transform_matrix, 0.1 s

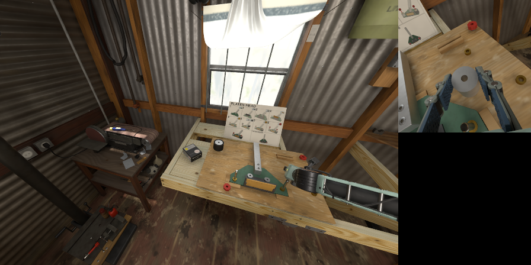R 640 -4 110, 76 -4 -64, -7 -100 -1, 48. Base. Camera -5 181 689, 69 43 -58, 53 -85 0
matrix: 0.641 -0.067 0.765 0.640 -0.053 -0.998 -0.043 -0.004 0.766 -0.013 -0.643 0.110; gripper: 0.048
base: 0.000 0.000 0.000

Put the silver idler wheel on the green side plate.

matrix: 0.591 0.074 0.804 0.635 0.032 -0.997 0.068 0.041 0.806 -0.014 -0.591 0.133; gripper: 0.038
